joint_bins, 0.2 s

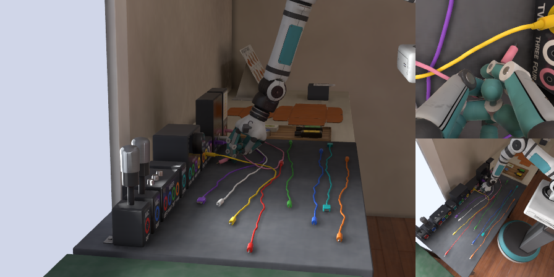R joints 2 61 102 -34 -10 94, 650 7 13, 43 8 -90, 45 -89 13, 25, tips 0 19 118, 5 -1 144, 12 17 147, 17 -14 97, 23 8 75. Torso joints 813. Base. Camera 360 1984 519, 19 -96 -21, -98 -19 0

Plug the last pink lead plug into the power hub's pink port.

130 128 127 98 127 145 50 128 128 128 128 128 128 128 128 128 128 128 128 128 128 128 128 128 128 128
